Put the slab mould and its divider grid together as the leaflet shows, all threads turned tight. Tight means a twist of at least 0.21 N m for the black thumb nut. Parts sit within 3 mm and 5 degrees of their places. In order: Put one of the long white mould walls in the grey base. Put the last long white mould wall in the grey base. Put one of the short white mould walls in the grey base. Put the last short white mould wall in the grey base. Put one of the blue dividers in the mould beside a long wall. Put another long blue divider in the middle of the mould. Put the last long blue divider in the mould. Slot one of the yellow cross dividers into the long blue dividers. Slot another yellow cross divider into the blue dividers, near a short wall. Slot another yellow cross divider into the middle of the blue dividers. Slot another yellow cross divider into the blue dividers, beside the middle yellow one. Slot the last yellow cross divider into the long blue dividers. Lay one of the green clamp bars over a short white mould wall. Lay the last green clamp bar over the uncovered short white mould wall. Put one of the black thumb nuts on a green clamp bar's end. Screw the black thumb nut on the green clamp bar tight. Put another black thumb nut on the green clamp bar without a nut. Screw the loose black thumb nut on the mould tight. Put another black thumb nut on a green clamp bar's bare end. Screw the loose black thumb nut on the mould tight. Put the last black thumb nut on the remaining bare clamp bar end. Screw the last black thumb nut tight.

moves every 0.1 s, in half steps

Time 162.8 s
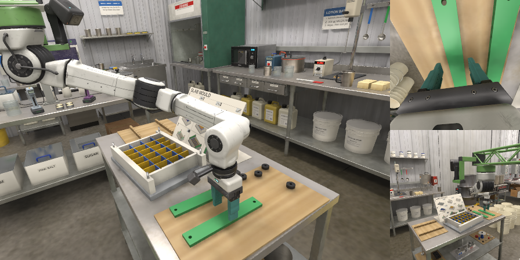C523 R513618376500600500447500585061e457542434

R498524502
R500534502
R500536502500502500500
R500530500
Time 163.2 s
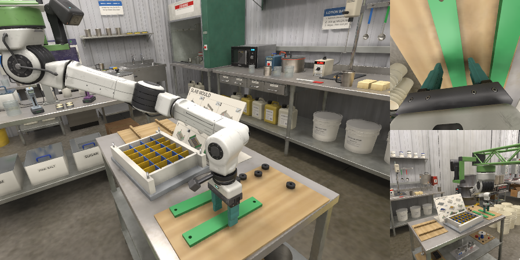C523 R513625376500600500448500585061e456545433

R500520500
R500508500
hold
hold
R500500500500500500460
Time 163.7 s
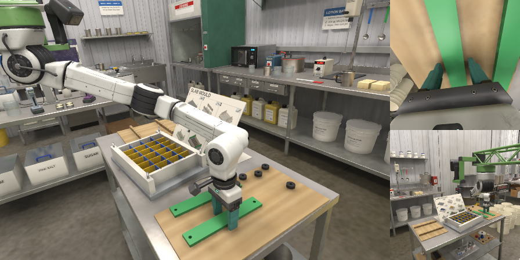C523 R513627376500600500448500585061e456546432

R500500500500500500460
R498500500500500500460
hold
R500498500500500500460
R500498500500500500460
